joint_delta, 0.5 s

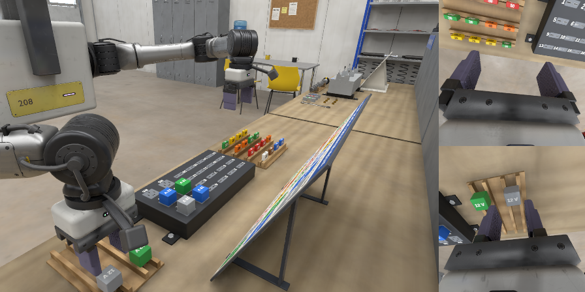R joints 84 34 -84 78 85 -91 43, 624 -218 90, 0 0 -100, 1 -100 0, 40. L joints 98 57 -89 98 96 -97 41, 532 342 193, 0 0 -100, 0 -100 0, 94. Torso joints 281. Base. Camera 928 -386 409, -49 77 -41, 84 55 3

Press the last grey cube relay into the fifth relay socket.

R482499500495486514495500 L500500500500500500500500 B500500500
